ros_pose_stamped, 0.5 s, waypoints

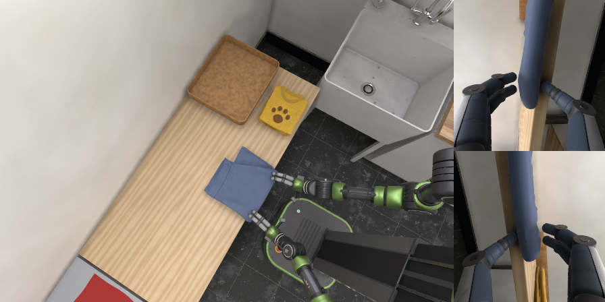R 426 -128 16, 97 21 -10, 11 0 99, 41, tips 0 -29 145, 12 29 146, -12 29 147. L 426 71 16, 97 -21 -10, -10 0 -99, 40, tips 0 29 145, 12 -29 146, -12 -28 146. Base. Camera 509 154 1373, 12 -20 -97, -86 -51 0
right_pose: {position: {x: 0.4256, y: -0.1277, z: 0.0163}, orientation: {x: 0.473, y: 0.573, z: 0.525, w: 0.415}}
right_gripper: {position: 0.0411}
right_thumb: {thumb_x: 0.0000, thumb_y: -0.0293, thumb_z: 0.1451}
right_index: {index_x: 0.0115, index_y: 0.0289, index_z: 0.1464}
right_middle: {middle_x: -0.0115, middle_y: 0.0290, middle_z: 0.1465}
left_pose: {position: {x: 0.4257, y: 0.0711, z: 0.0163}, orientation: {x: -0.474, y: 0.569, z: -0.527, w: 0.417}}
left_gripper: {position: 0.0397}
left_thumb: {thumb_x: 0.0000, thumb_y: 0.0286, thumb_z: 0.1449}
left_index: {index_x: 0.0115, index_y: -0.0285, index_z: 0.1463}
left_middle: {middle_x: -0.0115, middle_y: -0.0278, middle_z: 0.1464}
base: {forward: 0.0000, left: 0.0000, turn_left: 0.000}

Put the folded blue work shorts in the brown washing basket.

right_pose: {position: {x: 0.4273, y: -0.1267, z: 0.0163}, orientation: {x: 0.473, y: 0.574, z: 0.525, w: 0.414}}
right_gripper: {position: 0.0235}
right_thumb: {thumb_x: 0.0000, thumb_y: -0.0206, thumb_z: 0.1435}
right_index: {index_x: 0.0115, index_y: 0.0227, index_z: 0.1457}
right_middle: {middle_x: -0.0115, middle_y: 0.0223, middle_z: 0.1452}
left_pose: {position: {x: 0.4257, y: 0.0711, z: 0.0163}, orientation: {x: -0.476, y: 0.572, z: -0.523, w: 0.415}}
left_gripper: {position: 0.0330}
left_thumb: {thumb_x: 0.0000, thumb_y: 0.0246, thumb_z: 0.1451}
left_index: {index_x: 0.0115, index_y: -0.0241, index_z: 0.1462}
left_middle: {middle_x: -0.0115, middle_y: -0.0237, middle_z: 0.1467}
base: {forward: 0.0001, left: 0.0000, turn_left: 0.000}
